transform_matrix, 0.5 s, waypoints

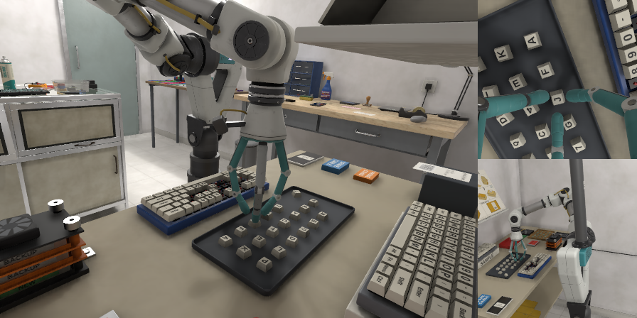R 532 -373 35, 0 0 -100, -61 79 0, 25, tips 0 -18 199, 16 9 200, -16 9 199. Base. Camera 801 -766 300, -60 73 -33, 76 65 7
matrix: -0.793 -0.610 0.004 0.532 -0.610 0.793 -0.001 -0.373 -0.003 -0.003 -1.000 0.035; gripper: 0.025; thumb: 0.000 -0.018 0.199; index: 0.016 0.009 0.200; middle: -0.016 0.009 0.199
base: 0.000 0.000 0.000

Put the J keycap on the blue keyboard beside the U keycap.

matrix: -0.792 -0.610 0.004 0.533 -0.610 0.792 -0.001 -0.375 -0.003 -0.003 -1.000 0.019; index: 0.017 0.010 0.200
